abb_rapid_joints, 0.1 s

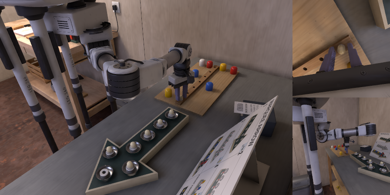R joints 46 96 -95 133 -89 83 -61, 568 124 38, 0 0 -100, -53 -85 0, 30. Torso joints 613. Base. Camera 831 -654 597, -42 72 -56, 89 46 -7
MoveAbsJ [45.5,95.7,-94.5,133.3,-89.1,82.9,-60.8], vmax, fine, tool0;
g_MoveTo 29.8;
Set_torso [613.2];
Set_base [0.0,0.0,0.0];

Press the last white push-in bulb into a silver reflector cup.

MoveAbsJ [45.6,95.5,-95.0,133.4,-89.6,82.6,-60.8], vmax, fine, tool0;
